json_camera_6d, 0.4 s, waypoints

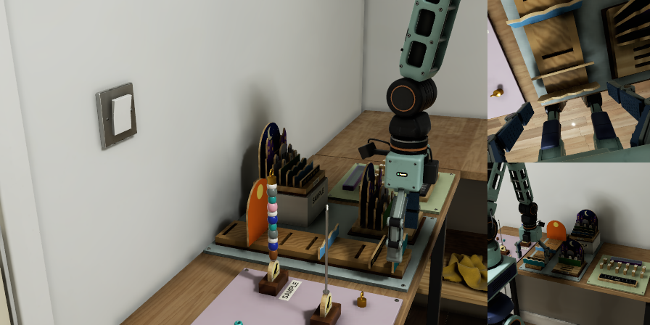R 295 150 1123, 3 95 32, 43 -30 85, 138. Camera 561, -3 -95 -32
{"arm": {"position": [0.295, 0.150, 1.123], "rotation": [-0.901, -0.112, 0.418, 0.432, -0.302, 0.850], "gripper": 0.138}}

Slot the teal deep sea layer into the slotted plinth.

{"arm": {"position": [0.294, 0.166, 1.128], "rotation": [-0.901, -0.113, 0.418, 0.432, -0.302, 0.850], "gripper": 0.138}}
